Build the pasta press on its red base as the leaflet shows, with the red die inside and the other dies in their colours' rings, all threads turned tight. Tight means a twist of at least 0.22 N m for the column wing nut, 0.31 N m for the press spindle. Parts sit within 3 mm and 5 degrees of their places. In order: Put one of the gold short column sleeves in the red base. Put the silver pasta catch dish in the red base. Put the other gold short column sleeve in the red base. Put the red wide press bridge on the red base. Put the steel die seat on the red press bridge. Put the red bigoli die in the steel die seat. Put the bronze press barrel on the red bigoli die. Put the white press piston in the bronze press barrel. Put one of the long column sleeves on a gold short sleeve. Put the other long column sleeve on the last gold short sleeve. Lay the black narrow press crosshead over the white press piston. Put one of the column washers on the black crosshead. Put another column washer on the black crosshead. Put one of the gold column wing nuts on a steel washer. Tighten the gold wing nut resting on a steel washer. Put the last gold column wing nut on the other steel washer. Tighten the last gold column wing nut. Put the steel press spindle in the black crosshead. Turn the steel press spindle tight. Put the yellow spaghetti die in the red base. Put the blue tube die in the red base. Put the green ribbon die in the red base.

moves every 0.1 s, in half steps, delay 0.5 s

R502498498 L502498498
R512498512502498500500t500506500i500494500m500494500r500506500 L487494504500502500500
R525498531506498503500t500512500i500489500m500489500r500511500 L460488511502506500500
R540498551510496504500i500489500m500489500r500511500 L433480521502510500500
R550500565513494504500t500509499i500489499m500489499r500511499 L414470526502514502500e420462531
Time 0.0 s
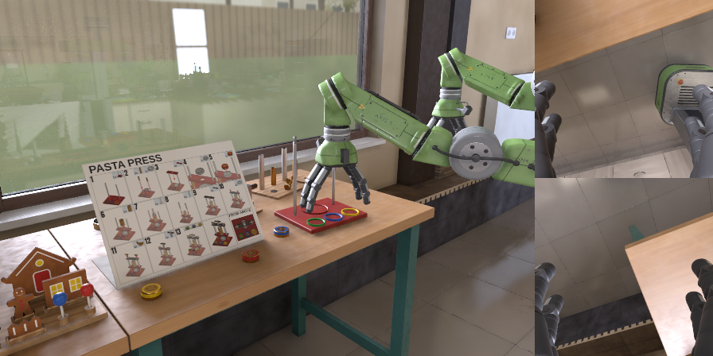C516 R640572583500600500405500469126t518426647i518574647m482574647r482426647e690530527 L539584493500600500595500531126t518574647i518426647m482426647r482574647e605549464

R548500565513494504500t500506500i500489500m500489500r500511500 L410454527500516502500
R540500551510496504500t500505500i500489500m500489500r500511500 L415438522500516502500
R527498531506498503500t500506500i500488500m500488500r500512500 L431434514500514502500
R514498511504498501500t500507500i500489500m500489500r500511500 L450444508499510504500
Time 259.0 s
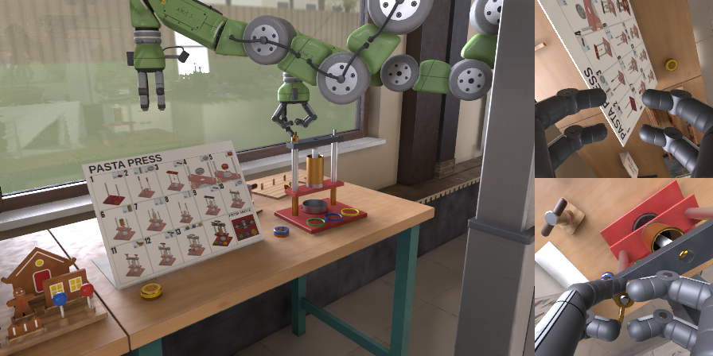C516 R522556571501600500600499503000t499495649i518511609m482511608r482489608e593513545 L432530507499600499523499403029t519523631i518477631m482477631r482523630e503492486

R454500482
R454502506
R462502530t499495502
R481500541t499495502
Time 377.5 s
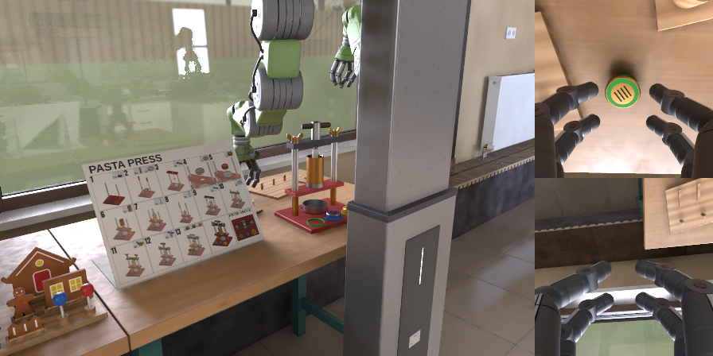C516 R577529694487597520416500446022t518481646i518519647m482519647r482481647e586507614 L477611617500600501421500439048t518532647i518468646m482467646r482532647e496540542

L500532498
L500516498
hold
hold
hold
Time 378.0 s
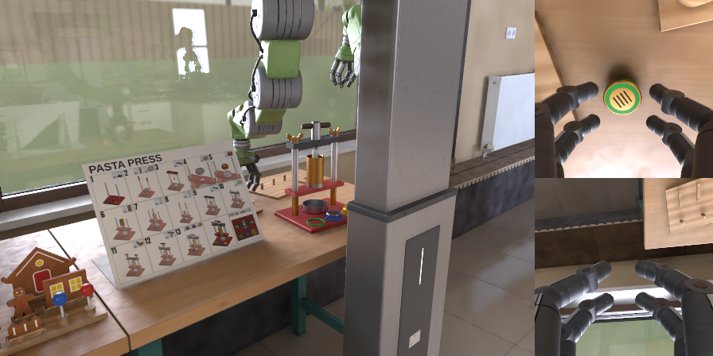C516 R577529694487597520416500446022t518481646i518519647m482519647r482481647e586507614 L478617617500600499421500438048t518532647i518468646m482467646r482532647e496541544

hold
Lt500498500r500498500
Lt500493500i500506501m500506501r500493500
Lt500487500i500511501m500512501r500487500
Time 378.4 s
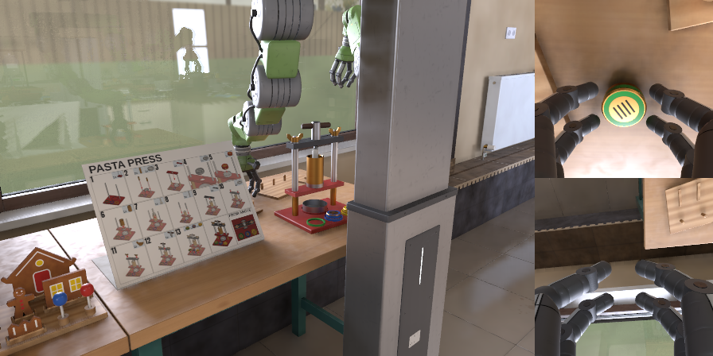C516 R577529694487597520416500446022t518481646i518519647m482519647r482481647e586507614 L478620617500600500421500438048t518532647i518468646m482467646r482532647e496541544

Lt500487500i500512500m500512500r500487500
Lt500494500i500513500m500513500r500489500
Lt500501499i500502499m500502499r500499499
Lt500492497i500510497m500512496r500490496
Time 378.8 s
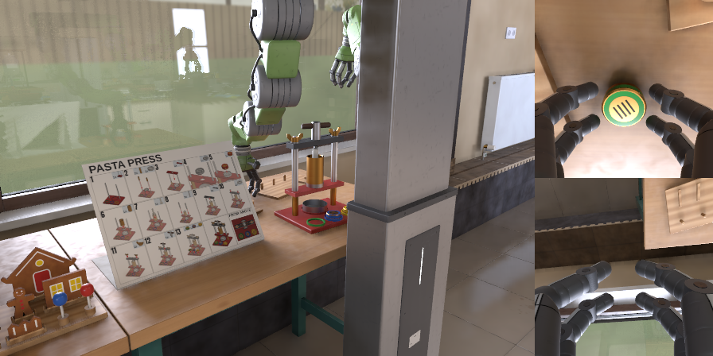C516 R577529694487597520416500446022t518481646i518519647m482519647r482481647e586507614 L478620617500600500421500438045t518530647i518468646m482468646r482530647e496541544

Lt500482493i500521491m500523490r500477490
Lt500474489i500531485m500533484r500466483
Li500531485
Lt500478490i500531485r500469485
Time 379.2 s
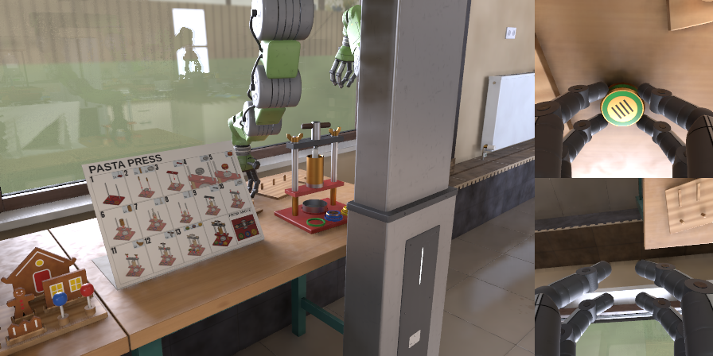C516 R577529694487597520416500446022t518481646i518519647m482519647r482481647e586507614 L478620617500600500421500438028t518522647i518478648m482477648r482522648e496541544

Li500532485m500532485
Lt499479490
hold
hold
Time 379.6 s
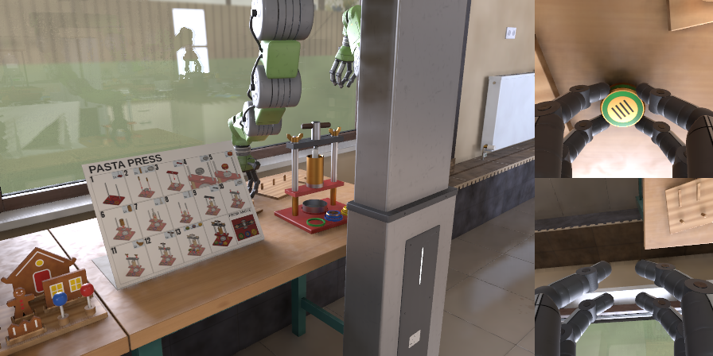C516 R577529694487597520416500446022t518481646i518519647m482519647r482481647e586507614 L478620617500600500421500438023t519518646i518479646m482479646r482519646e496541544

hold
L499496496
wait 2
L501472496500498500500
L501444496500492500500
L501410494502486500500
L502388486502480502500
L506370475502476502500
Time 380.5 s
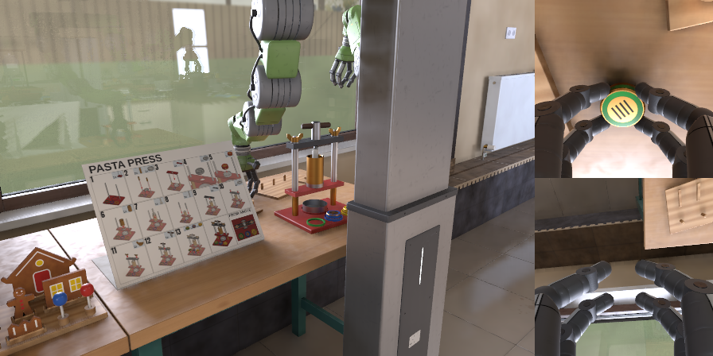C516 R577529694487597520416500446022t518481646i518519647m482519647r482481647e586507614 L477620617500600500421500438022t519517646i518479646m482479646r482519646e496541544

L511368461502476502500
L516380444500476502500
L519400426500476500500
L525426403500476500500
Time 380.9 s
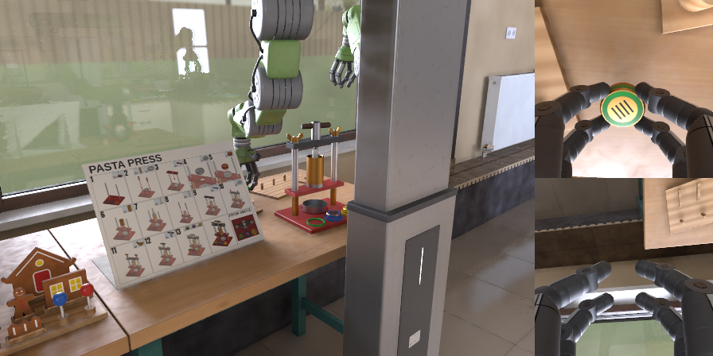C516 R577529694487597520416500446022t518481646i518519647m482519647r482481647e586507614 L478607617499600501426500433022t519517646i518479646m482479646r482519646e497539540

L528452383498476500500
L534476370498474500500
L539492367498474500500i501532485m501532485r501470486e530502381
L545504368498476500500i501532485m501532485r501470486e529506379
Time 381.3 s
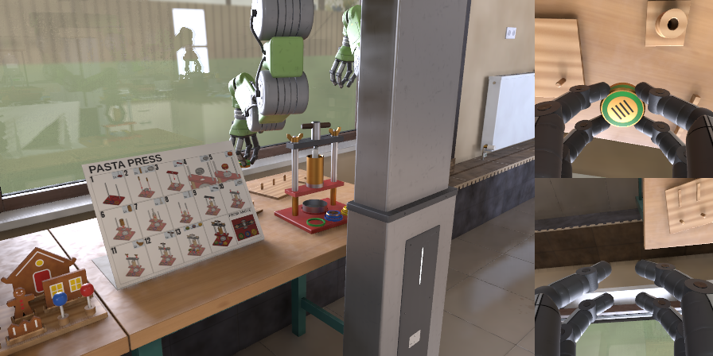C516 R577529694487597520416500446022t518481646i518519647m482519647r482481647e586507614 L480582608497600502438500421022t519517646i518479646m482479646r482519646e500534531

L548510372496476499500i501532485m501532485r501470486e527502379
L554514375496474499500i501532485m501532485r501470486e523496378
L559518378496474499500i502532485m502532485r502470486
L567526380498474498500i502532485m502532485r502470486
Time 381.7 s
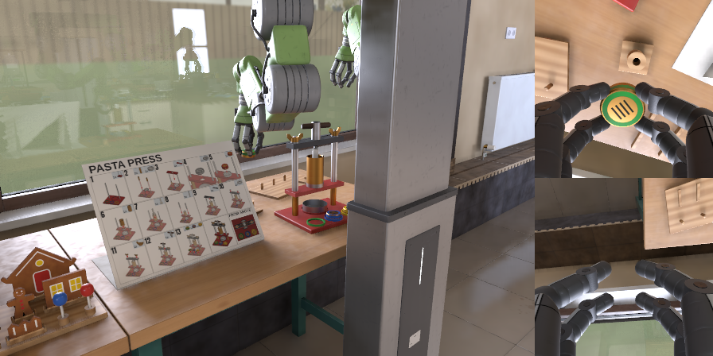C516 R577529694487597520416500446022t518481646i518519647m482519647r482481647e586507614 L486574585496600503453501412022t519517646i518479646m482479646r482519646e506534507

L573530385498474498500t498479491i502532485m502532485r502470486
L578536398498476498500i502532485m502532485r502470486
L577542416496478497500i502532485m502532485r502470486
L574552446497480495500i502532485m502532485r502470486
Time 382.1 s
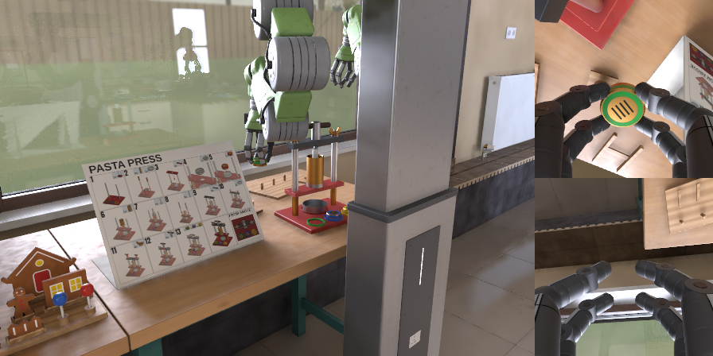C516 R577529694487597520416500446022t518481646i518519647m482519647r482481647e586507614 L496576560495600502469500405022t519517646i518479646m482479646r482519646e510534482

L573560478499480496500i502531485m502532485r502470486
L570568518499480496500i502531485m502532485r502470486
L567576548499478496500i502531485m502532485r502470486
L560576563501478496500i502531485m502532485r502470486
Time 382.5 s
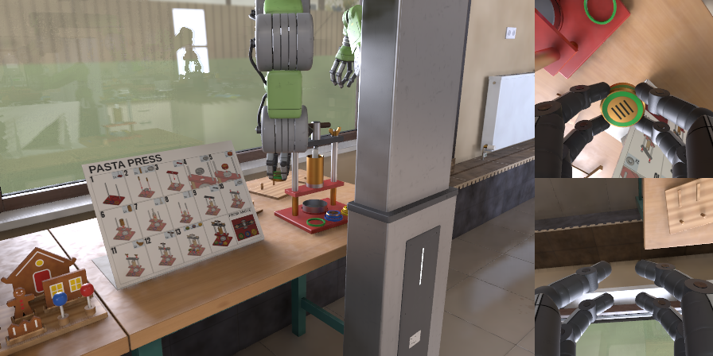C516 R577529694487597520416500446022t518481646i518519647m482519647r482481647e586507614 L511582538496600501486500401022t519518646i518479646m482479646r482519646e503537462

L551572559500480498500i502531485m502532485r502470486
L535560545500484498500i502531485m502532485r502470486
L520544526503490496500i502531485m502532485r502470486
L509524510i502531485m502532485r502470486
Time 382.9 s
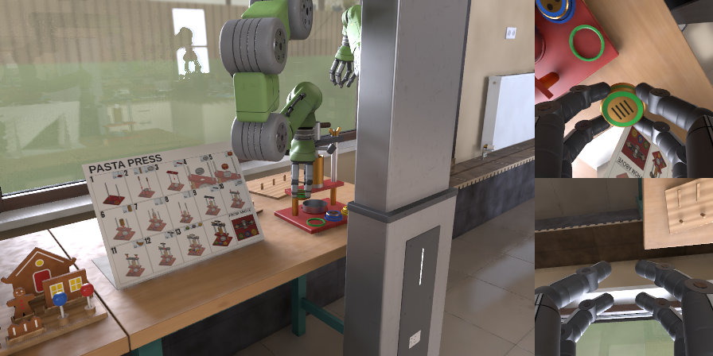C516 R577529694487597520416500446022t518481646i518519647m482519647r482481647e586507614 L525595537497600499500499400022t519518646i518479646m482479646r482519646e497541469

L502508500502498498500i502532485m502532485r502470486
Li502532485m502532485r502470486e501534504
Li502531485m502532485r502470486
Li502531485m502532485r502470486e501534504
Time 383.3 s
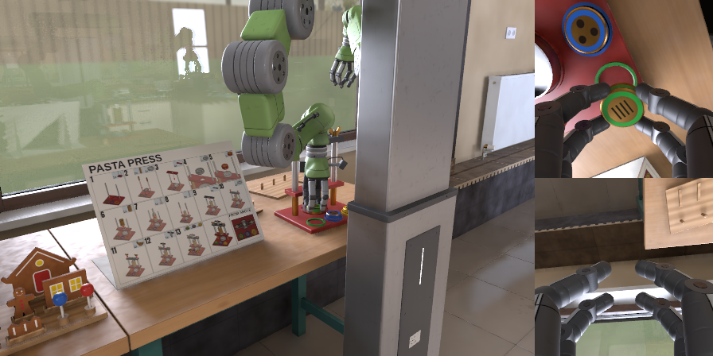C516 R577529694487597520416500446022t518481646i518519647m482519647r482481647e586507614 L534609548498600498513499401022t519518646i518479646m482479646r482519646e501547480

Li502532485m502532485r502470486e501534504
L500500498i502532485m502532485r502470486
L500500498i502532484m502532485r502470486
Li502532484m502532485r502470486e503534505
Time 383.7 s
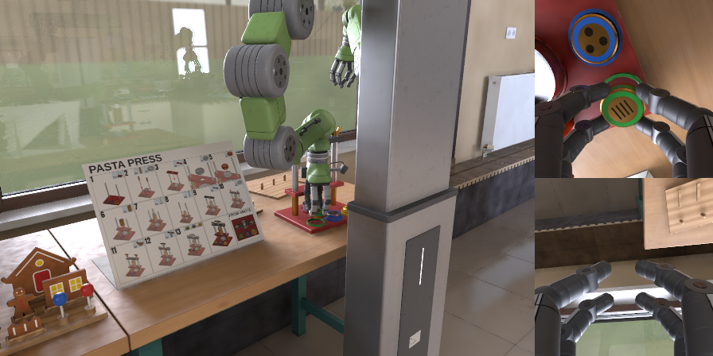C516 R577529694487597520416500446022t518481646i518519647m482519647r482481647e586507614 L535611549499600499514499401022t519518646i518479646m482479646r482519646e501547480

Li502532484m503532485r503470486e503534505
Li503531485m503532485r503470486e503534505
Li503531485m503532485r503470486e503534505
Li503531484m503532485r503470486
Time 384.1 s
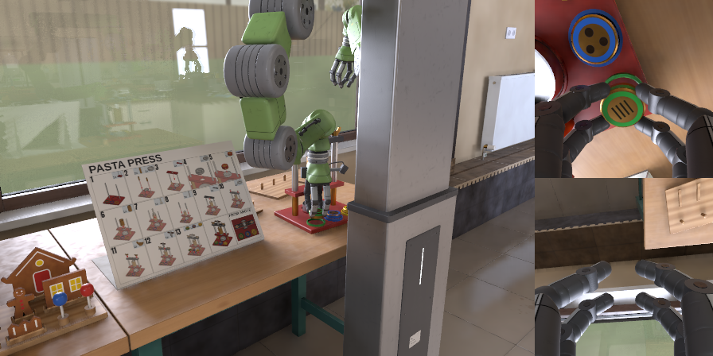C516 R577529694487597520416500446022t518481646i518519647m482519647r482481647e586507614 L535611549499600499514499401022t519518646i518479646m482479646r482519646e501547480

Li503532484m503532485r503470486
L500502498i503532484m503532485r503470486
L499508496500500498500i503531485m503532485r503470486
L499512496i503531485m503532485r503470486
L499514496502500498500i503531485m503532485r503470486
L498516498i503531484m503532485r503470485
L498516498t498479490i503531484m503532485r503470485
L500512498i503531485m503532485r503470486
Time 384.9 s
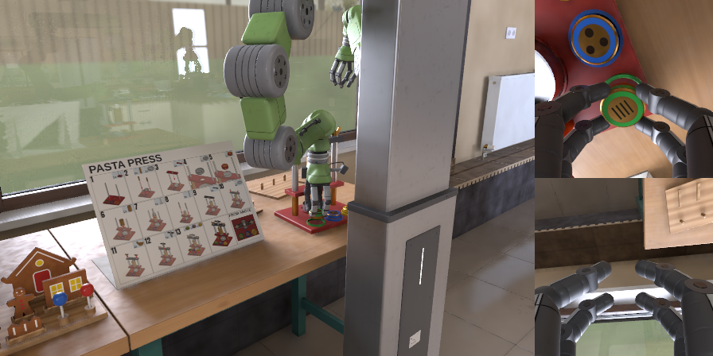C516 R577529694487597520416500446022t518481646i518519647m482519647r482481647e586507614 L535612549499600499514499401022t519518646i518479646m482479646r482519646e501548480

Li503531485m503532485r503470486
Li503531485m503532485r503470486
Li503531484m503532485r503470485
Li503531484m503532485r503470485
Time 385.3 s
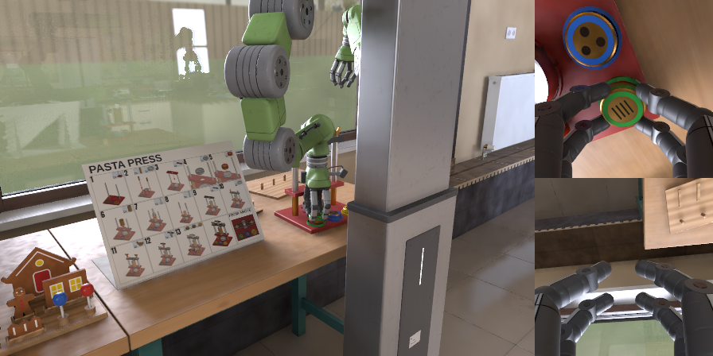C516 R577529694487597520416500446022t518481646i518519647m482519647r482481647e586507614 L535615549500600500514500401022t519518646i518479646m482479646r482519646e501548479

Lt499489496i502517494m502517494r502484494
Lt501500500i500501500m500501500r500499500
Lt500501500i500499500m500499500r500501500
Lt500501500i500499500m500499500r500501500
Lt499502500i500499500m500498500r500501500
Lt499502500i500498500m500498500r500502500
Lt499509500i500492500m500491500r500509500
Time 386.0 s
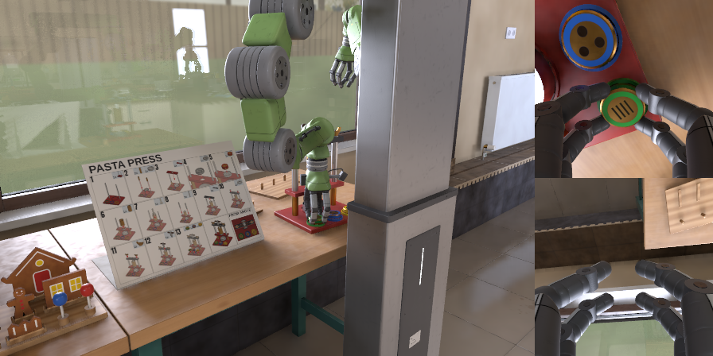C516 R577529694487597520416500446022t518481646i518519647m482519647r482481647e586507614 L535616549500600500514500401023t519518646i518479646m482479646r482519646e501549479

Lt499510500i500490500m500490500r500510500
Li500491500m500490500r500511500
Lt500503500i500498500m500497500r500504500
L500488498t500499500m500501500r500499500
